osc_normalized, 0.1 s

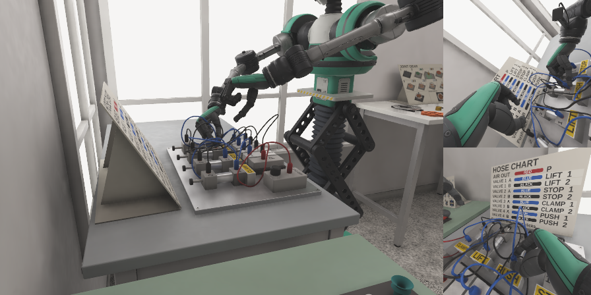R 561 193 76, -13 69 -71, 98 18 -1, 2, tips 12 33 125, 17 54 126, 6 45 63, -10 43 56, -22 42 51. L 559 344 195, 41 -8 -91, -71 60 -37, 14, tips 15 -26 124, 15 -68 125, 7 -43 74, -10 -40 66, -22 -39 60. Base. Camera 825 1113 365, -28 -91 -31, -95 30 0

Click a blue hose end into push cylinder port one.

[0.000, -0.001, -0.016, 0.000, 0.000, 0.000, 1.00, 0.000, 0.000, 0.000, 0.000, -0.006, 0.000, 0.000, 0.000, 0.000, 0.000, 0.000, 0.000, 0.000, 0.000, 0.000, 0.000, 0.000, 0.000, 0.000, 0.000, 0.000, 0.71, 0.000, 0.000, 0.000, 0.000, 0.000, 0.000, 0.000, 0.000, 0.000, 0.000, 0.000, 0.000, 0.000, 0.000, 0.000, 0.000, 0.000, 0.000]
